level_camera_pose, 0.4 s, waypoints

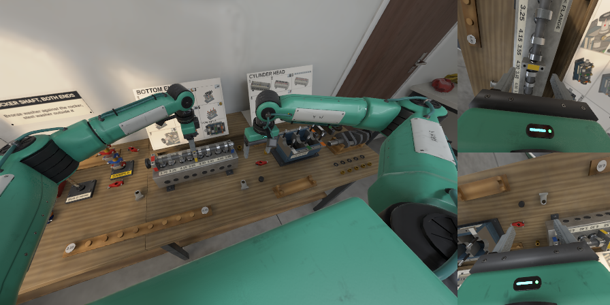R 113 460 399, -1 100 0, -96 -1 -29, 84. L -162 472 470, -1 100 0, -30 -1 95, 76. Base. Camera 1478, 0 76 65, 100 0 0
R528615350499600500404499471084 L460618368499600500470499595076 B500500500

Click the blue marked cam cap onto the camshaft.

L460617368499600500470499595076
